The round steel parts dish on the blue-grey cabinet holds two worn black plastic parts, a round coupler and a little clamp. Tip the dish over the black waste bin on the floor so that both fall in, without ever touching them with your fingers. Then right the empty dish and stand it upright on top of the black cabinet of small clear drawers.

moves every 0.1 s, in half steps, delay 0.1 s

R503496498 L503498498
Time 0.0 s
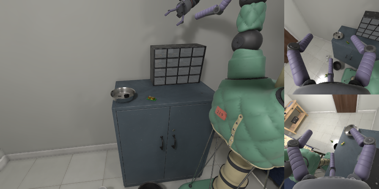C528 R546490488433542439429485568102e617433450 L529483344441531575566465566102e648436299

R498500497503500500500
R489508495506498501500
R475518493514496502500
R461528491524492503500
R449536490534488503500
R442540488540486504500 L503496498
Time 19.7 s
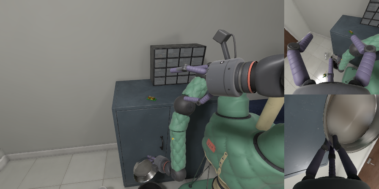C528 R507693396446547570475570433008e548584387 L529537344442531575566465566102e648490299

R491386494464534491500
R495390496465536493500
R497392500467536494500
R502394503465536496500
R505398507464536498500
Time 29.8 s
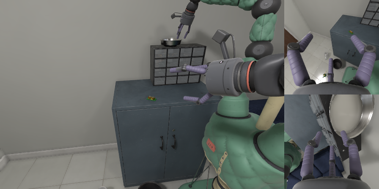C528 R568519512481589542468454583066e643487430 L529537344441531575566465566102e648490299

R520472459512500506500
R513484476505500504500
hold
hold
hold
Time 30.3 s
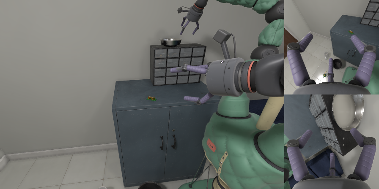C528 R572513503476582551471443577102e657492431 L530537344441531575566465566102e648490299

hold
hold
hold
R501498502
hold
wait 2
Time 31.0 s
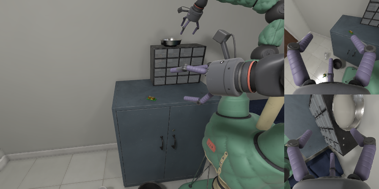C528 R572513503476583551471444577102e657491430 L530537344441531575566465566102e648490299

hold
hold
R502498499
hold
hold
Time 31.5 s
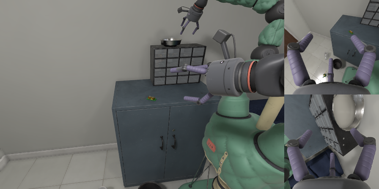C528 R572513503476583551471444577102e657491430 L530537344441531575566465566102e648490299

hold
hold
hold
hold
hold
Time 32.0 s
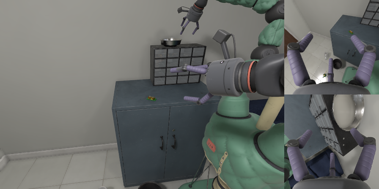C528 R572513503476583551471444577102e657491431 L530537344441531575566465566102e648490299

done
